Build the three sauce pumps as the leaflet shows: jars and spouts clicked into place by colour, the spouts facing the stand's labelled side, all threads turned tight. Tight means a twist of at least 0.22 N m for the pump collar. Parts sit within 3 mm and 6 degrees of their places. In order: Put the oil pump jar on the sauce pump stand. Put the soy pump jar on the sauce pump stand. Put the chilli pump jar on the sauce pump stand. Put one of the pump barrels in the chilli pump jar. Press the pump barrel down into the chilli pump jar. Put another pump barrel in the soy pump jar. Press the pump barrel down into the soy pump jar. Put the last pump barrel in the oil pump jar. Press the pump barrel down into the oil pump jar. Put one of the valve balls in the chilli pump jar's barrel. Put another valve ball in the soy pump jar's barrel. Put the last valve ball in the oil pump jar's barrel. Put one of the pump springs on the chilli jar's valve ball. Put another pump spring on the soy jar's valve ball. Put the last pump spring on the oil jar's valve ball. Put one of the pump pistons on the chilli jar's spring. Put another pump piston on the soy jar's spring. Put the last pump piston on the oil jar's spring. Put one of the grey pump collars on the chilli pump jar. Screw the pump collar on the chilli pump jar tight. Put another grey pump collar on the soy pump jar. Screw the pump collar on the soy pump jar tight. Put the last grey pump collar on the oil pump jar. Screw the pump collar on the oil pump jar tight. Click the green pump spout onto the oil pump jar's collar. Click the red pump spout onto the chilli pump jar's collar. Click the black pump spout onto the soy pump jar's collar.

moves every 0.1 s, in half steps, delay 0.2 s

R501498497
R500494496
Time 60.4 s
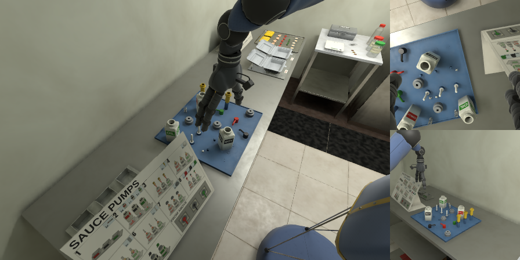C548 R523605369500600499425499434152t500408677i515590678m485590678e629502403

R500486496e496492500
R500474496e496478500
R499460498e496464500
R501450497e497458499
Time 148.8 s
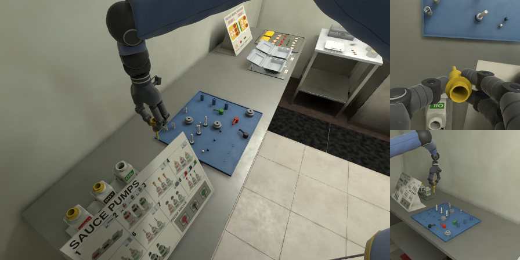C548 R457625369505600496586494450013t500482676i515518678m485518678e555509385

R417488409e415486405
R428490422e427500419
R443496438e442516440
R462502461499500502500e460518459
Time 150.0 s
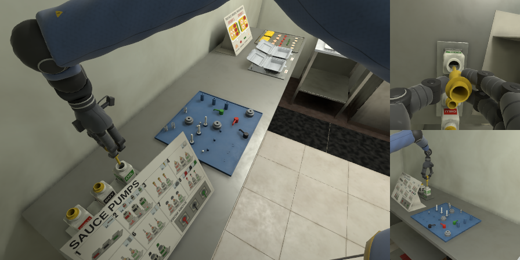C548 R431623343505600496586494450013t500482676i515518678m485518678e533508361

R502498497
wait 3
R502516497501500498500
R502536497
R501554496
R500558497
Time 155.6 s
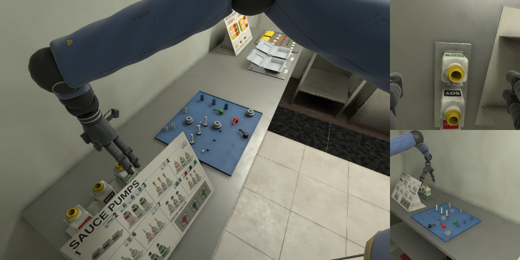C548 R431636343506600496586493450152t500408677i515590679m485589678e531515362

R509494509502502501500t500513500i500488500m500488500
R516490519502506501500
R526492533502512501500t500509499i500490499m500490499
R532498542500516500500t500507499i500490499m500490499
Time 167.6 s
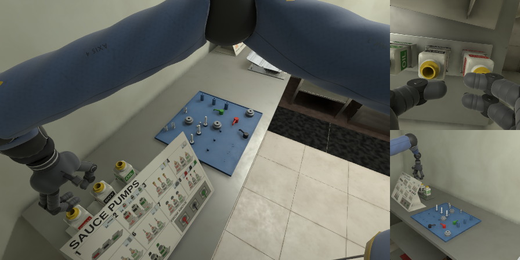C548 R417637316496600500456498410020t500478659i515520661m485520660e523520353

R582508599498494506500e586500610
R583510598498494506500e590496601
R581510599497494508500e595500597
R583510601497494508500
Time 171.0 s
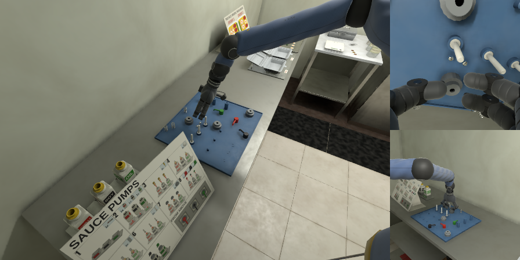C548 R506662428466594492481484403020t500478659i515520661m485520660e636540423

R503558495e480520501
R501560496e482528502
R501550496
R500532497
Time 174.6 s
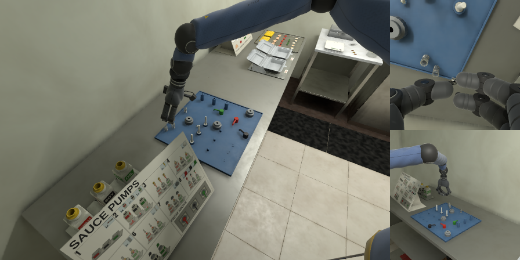C548 R469645397477597494479489403001t500486659i515511661m485509659e588526410

R427482389504500491500e384492435
R427482389503500490500e386494429
R429484389503500490500e385496421
R428486388503500490500e391496415
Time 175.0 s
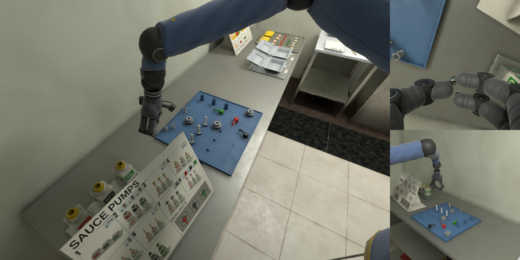C548 R453641375485599497479493403001t500486659i515511661m485509659e565522397

R428486388503500492500e393498409
R429486389503500492500e396502404
R429486389503500492500e399504397
R429488389503500492500
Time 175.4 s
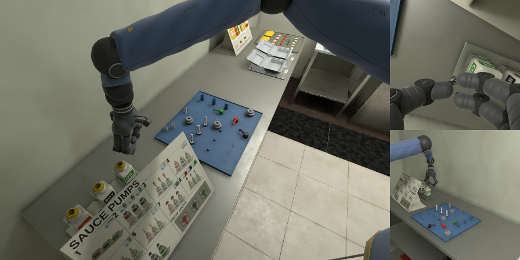C548 R438639352492600498478496402001t500486659i515510661m485509659e543520379

R431494393502500494500
R437502402501500496500
R452518422502500497500
R469528446
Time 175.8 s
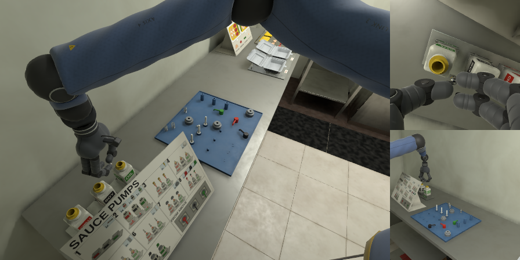C548 R423637330497600499478498402001t500486659i515511661m485509659e525523358

R484528471
R495522489e486516482
R501512496500500500500e491512489
Re495512494
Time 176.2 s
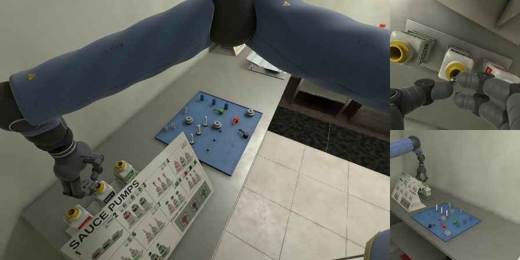C548 R417643321499600500478500402001t500486659i515511661m485509659e520527350

hold
hold
R501498498
hold
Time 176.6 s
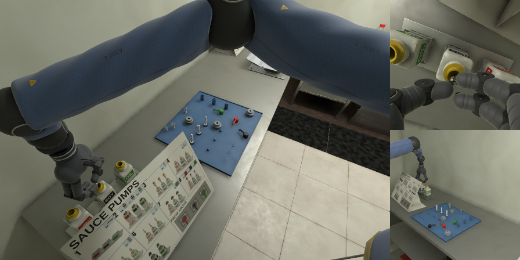C548 R417644321499600500478500402001t500486659i515510661m485509659e519528350

R504500498
R504500498
hold
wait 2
Rt500501499i500498499
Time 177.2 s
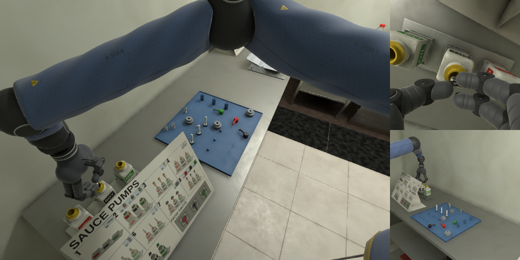C548 R417645321499600500478500402001t500486659i515510661m485509659e520528350

Rt500499500i500499500
Rt500498500i500502500m500502500
Rt500497500i500503500m500503500
Rt500496500i500505500m500505500
Rt500493500i500509500m500510501
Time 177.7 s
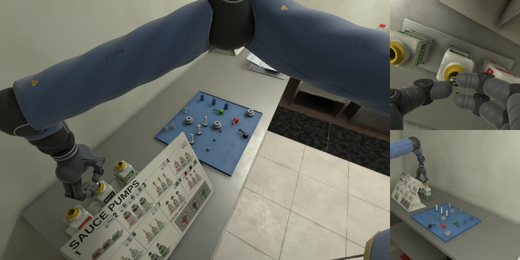C548 R417645321499600500478500402004t500484660i515512661m485510659e520528350

Rt500495499
Ri500505499
hold
Rm500501500
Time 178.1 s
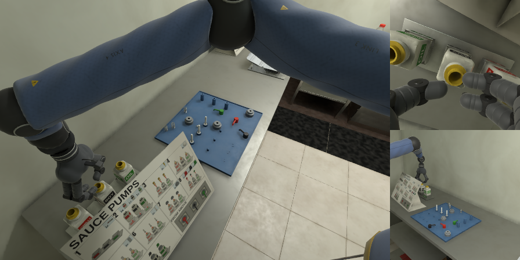C548 R417645321499600500478500402019t500478659i515520661m485519660e520528350

R501496498
hold
R501488498
R504472498
R515462510500502500500
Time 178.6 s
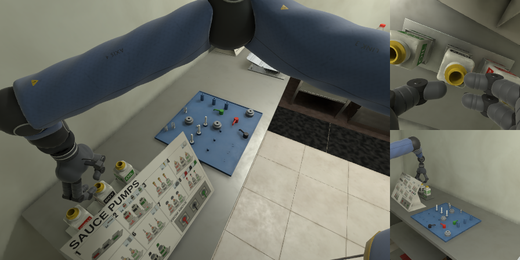C548 R417644321499600500478500402020t500478659i515521660m485520660e520527350

R533466536500504500500
R554478563500506500500e542482562
R570492581500506500500e557486579
R580504591500508500500e565498588
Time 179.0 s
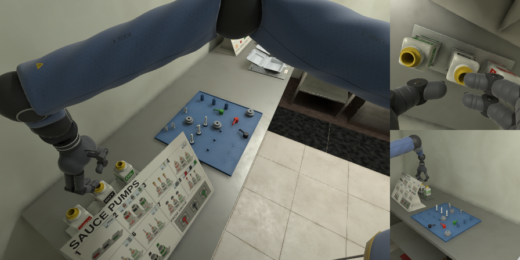C548 R423638328499600500476500403020t500478659i515521660m485520660e526522358

R582514595498510499500e570508589
R581516594498512499500e570512584
R582516592501514498500e570510577
R582518592501514498500e571514573
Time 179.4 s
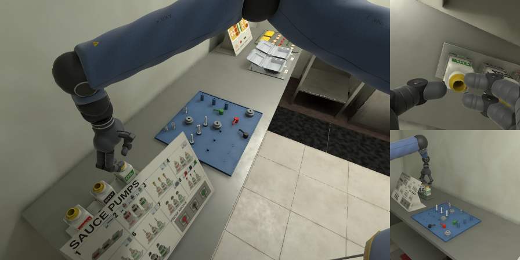C548 R440641348498600499469499405020t500478659i515521660m485520660e541522377

R580520591501514498500e573516569
R582520592498514499500e574516565
R582520592500514500500
R581520594500514500500
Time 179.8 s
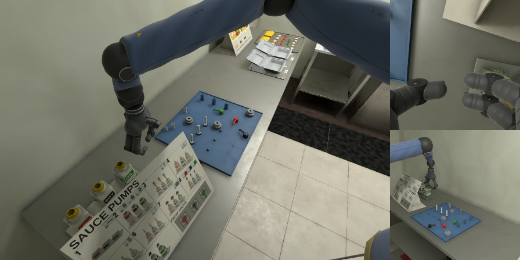C548 R457645368498600500460499409020t500478659i515521660m485520660e558523393

R582520592501514498500
R582520592501514498500e577514547
R580520591500512500500e573514542
R579520593500512500500e579514541
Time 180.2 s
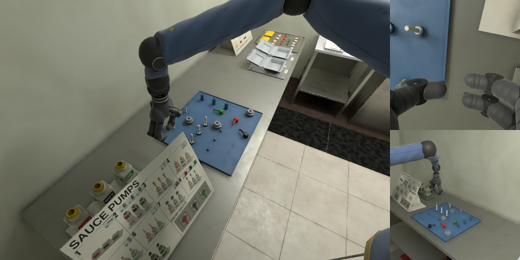C548 R474650388498600500451499413020t500478659i515521660m485520660e576526405

R582522592500512500500
R578526590501512498500
R576530586501510498500
R566534573501508498500e551524521
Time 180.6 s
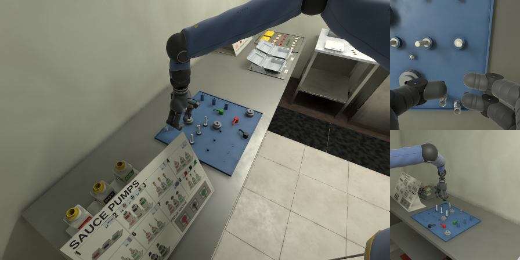C548 R490656408498600500443499418020t500478659i515521660m485520660e593530413

R552534559500506500500e540522516
R534532539e520522509
R521526519
R508516506503502500500
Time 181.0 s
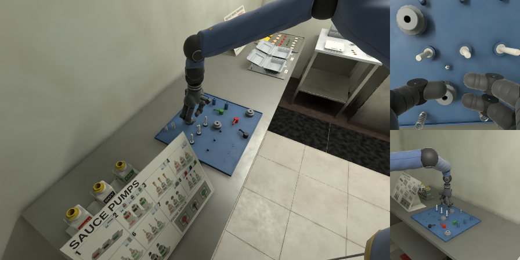C548 R501663421499600499440499420020t500478659i515521660m485520660e602534417

R503506500
hold
hold
hold
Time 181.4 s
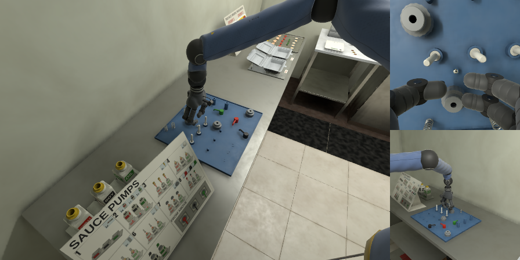C548 R503666422499600500439500421020t500478659i515521660m485520660e603535417

hold
hold
R498494496
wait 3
R502512497
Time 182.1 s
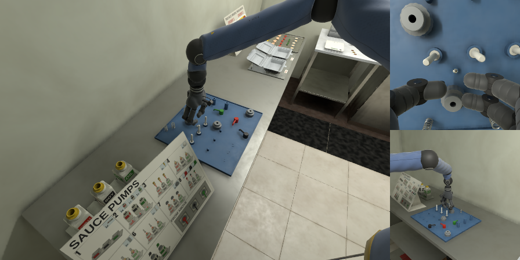C548 R502666422499600500439500421020t500478659i515521660m485520660e603535417

R500532497499500502500
R500548497
R501554498
R502542497500500500500
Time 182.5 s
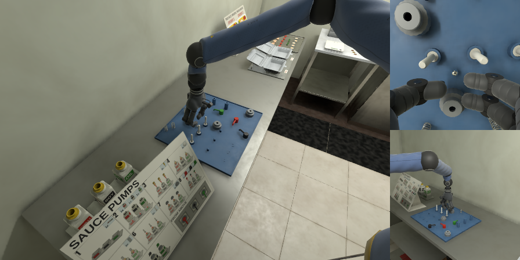C548 R502672422499600500439499421020t500478659i515521660m485520660e602539417

R502528497e485514497
Re490506497
R500500497
hold
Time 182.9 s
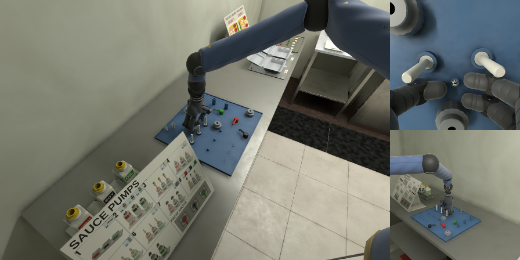C548 R502679422499600499439499421020t500478659i515521660m485520660e600542417

hold
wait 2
Rt500506500i500495500m500495500
R502496497
Ri500495500m500495500
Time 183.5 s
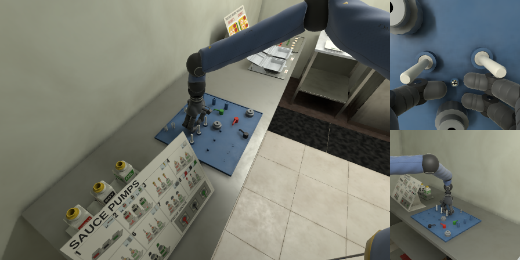C548 R502679422499600500439499421018t500479659i515520660m485519660e600542417

Rt500503500i500495500m500495500
Rt500503500i500495500m500495500
Rt500503500i500495500m500495500
Rt500504500i500495500m500495500
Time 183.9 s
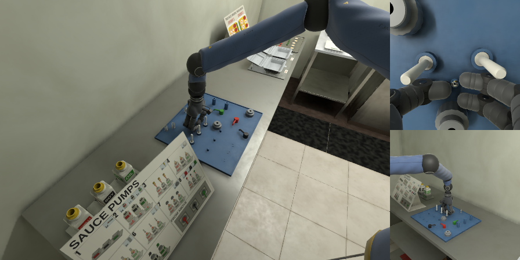C548 R502679422499600500439499421006t500485659i515513660m485513660e600542417

Rt500499500i500499500m500498500
Rt500501499i500499499m500500499
hold
Rt500503499i500498499m500499499
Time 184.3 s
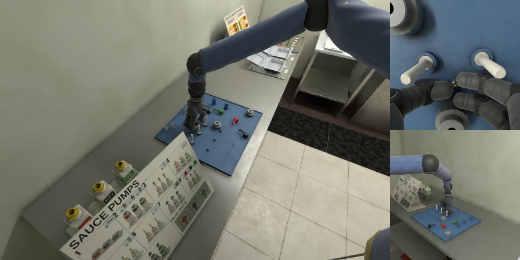C548 R502679422499600500439499421002t500485659i515511660m485509660e600542417

hold
Rt500502499
Ri500497499
hold
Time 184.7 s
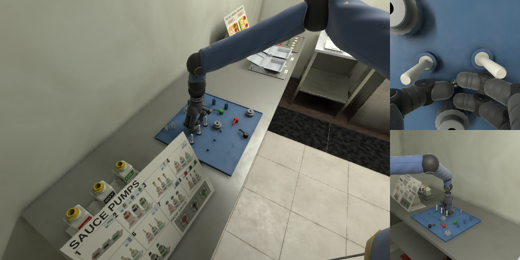C548 R502679422499600500439499421001t500487659i515511660m485508659e600542417

R500488497
R500472497
R496458492
R489452485
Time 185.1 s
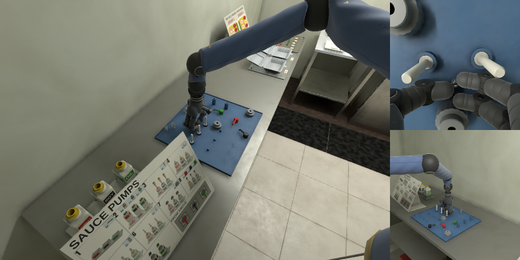C548 R502677422499600500439499421001t500487659i515511661m485508659e600541417

R473452466
R450454443e449482481
R434456424e432480474
R424456414e426480470
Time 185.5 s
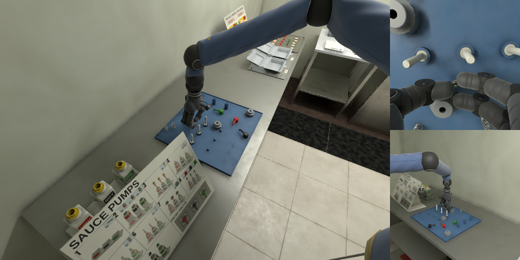C548 R496668415498600500439499421000t500487659i515511661m485508659e597537416

R422456410
R420456409
R420458409
R419458406e419486455
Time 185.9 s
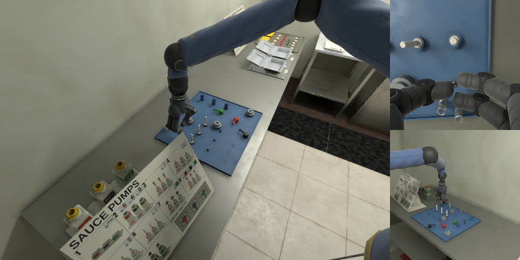C548 R480659398499600500439499421000t500487659i515511661m485508659e582532409

R419458406e414486449
R420458409e416486445
R420458409e416492443
R420458409e418492439
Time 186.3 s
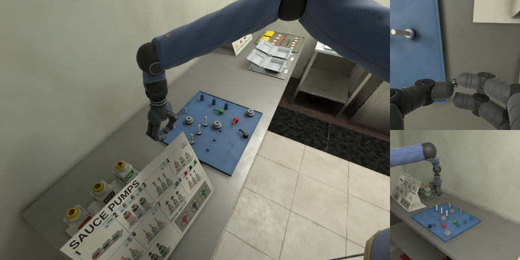C548 R463651379499600500439499421000t500487659i515511661m485508659e565529399

R418460408e419494435
R419464406e419492428
R422468410e421492425
R426474414e424476417
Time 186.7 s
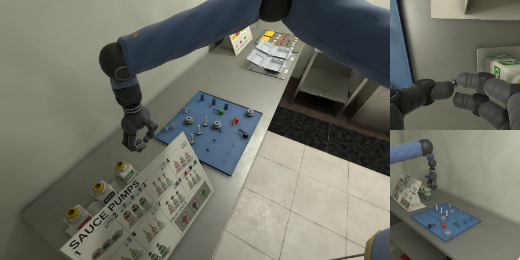C548 R446644360499600499439499421000t500487659i515511661m485508659e548526385

R437488426e434482424
R451502441
R469514464
R486520482
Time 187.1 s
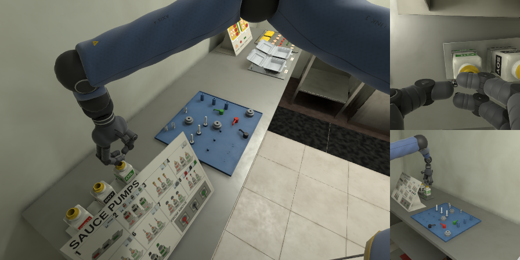C548 R432641345500600499439499421000t500487659i515511661m485508659e535522370

R498518496
hold
hold
hold
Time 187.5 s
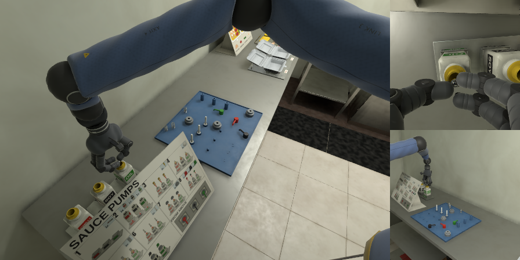C548 R430645344499600499439499421000t500487659i515511661m485508659e533525369

hold
hold
hold
R504498498
hold
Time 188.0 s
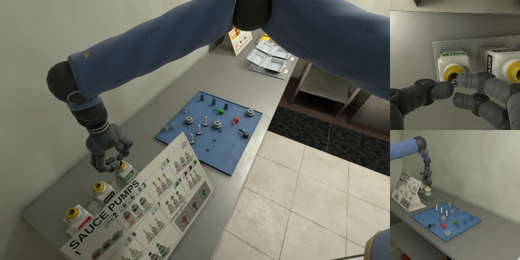C548 R430645343499600499439499421000t500487659i515511661m485508659e533525369

hold
hold
Rt500501500i500498499
Rt500499500i500499500
Rt500498500i500502500m500502500
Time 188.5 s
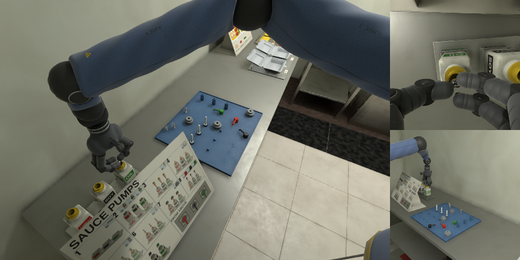C548 R431645343499600499439499421000t500487659i515511661m485508659e533525369

Rt500497500i500503500m500503500
Rt500496500i500505500m500505500
Rt500493500i500508500m500510501
hold
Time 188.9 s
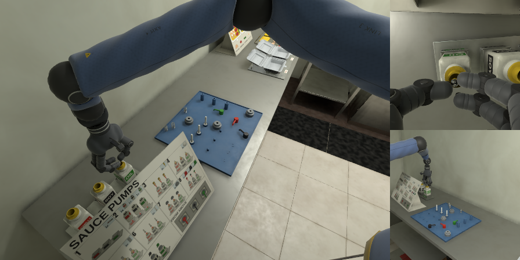C548 R431645343499600499439499421005t500484659i515513661m485510659e533525369

hold
Rm500503500
hold
Ri500500499
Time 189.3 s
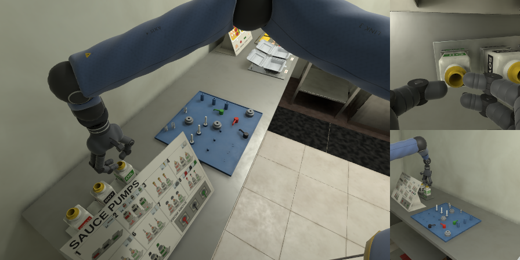C548 R431645343499600499439499421019t500478659i515520661m485519660e533525369

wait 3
R500488497
R501472498
R508464513500498500500
R521472539500494500500
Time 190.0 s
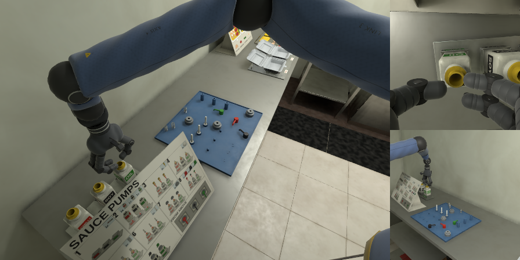C548 R430644343499600499439499421020t500478659i515520660m485520660e533524369

R534490570500488500500e532492535
R543508594500482500500e541500546
R550522606500480500500e544504548
R553532609500476500500
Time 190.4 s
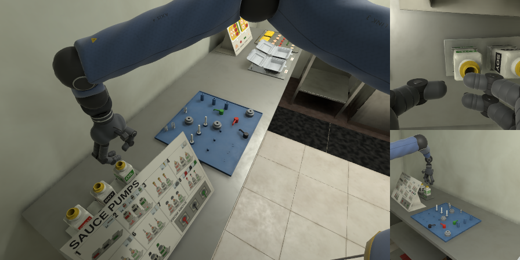C548 R435640354499600499444499417020t500478659i515520660m485520660e541521377

R550534606500474500500
R550536606501474498500
R550538606501472498500
R551538605502472501500e542536544
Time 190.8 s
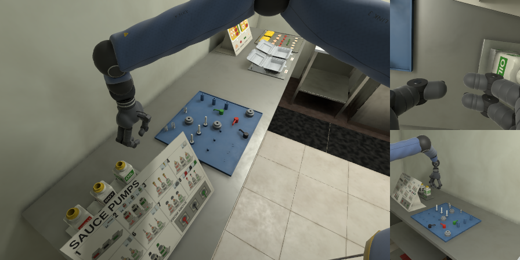C548 R446647377499600499459498409020t500478659i515520660m485520660e551523387

R551538605502476501500e542544544
R549540601500478500500
R542538589500482500500e530546531
R534532573502488501500e526544526
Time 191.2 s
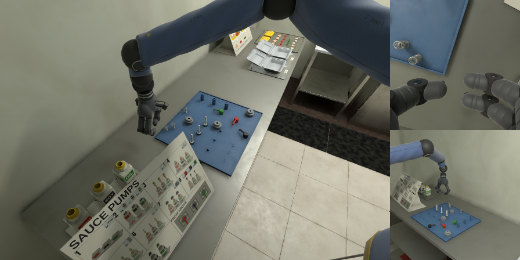C548 R456656400499600499477499403020t500478659i515520660m485520660e560529396

R526526550502492501500e511538515
R516520529
R508510513503498500500
hold
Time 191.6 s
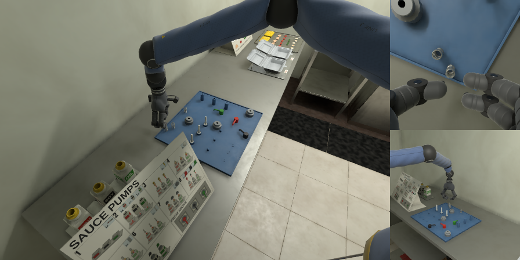C548 R463663414499600498486498401020t500478659i515520660m485520660e565535400

R501498498
R501496498500500500500
hold
hold
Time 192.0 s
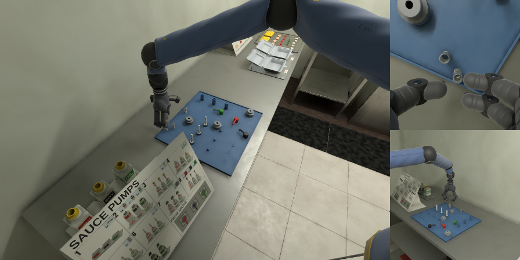C548 R463664415499600499486499401020t500478659i515520660m485520660e565535400

R501510496t500497500i500503500m500503500
R502526494
R502538494t500498500
R501538496
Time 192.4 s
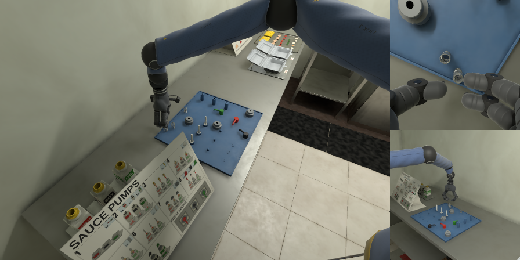C548 R463666415499600499487499401023t500476659i515521660m485522660e564537400

R502532497
R502520497
R501506496
hold
